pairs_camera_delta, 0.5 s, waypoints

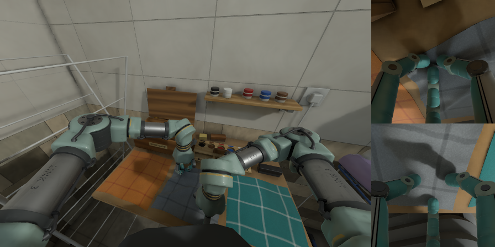R 78 324 447, 0 83 55, 69 40 -61, 40, tips 0 -28 146, 25 14 147, -24 14 146. L -9 224 600, 0 83 55, 99 6 -9, 10, tips 0 15 146, 12 -7 146, -9 -5 145. Base. Head -3 33. Camera 532, 0 -83 -55

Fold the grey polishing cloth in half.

R: position x=+1 y=+2 z=+1 rotation rx=-0.1 ry=-1.0 rz=-0.6 grip=+1 thumb thumb_x=+0 thumb_y=+0 thumb_z=+1 index index_x=-1 index_y=+1 index_z=+0 middle middle_x=+0 middle_y=+1 middle_z=+1 | L: position x=-1 y=-5 z=+11 rotation rx=-0.2 ry=+1.7 rz=+1.2 grip=+2 thumb thumb_x=+0 thumb_y=+1 thumb_z=+1 index index_x=+0 index_y=+0 index_z=+0 middle middle_x=-2 middle_y=-1 middle_z=+1 | base forward=+0 left=+0 turn_left=+0.0
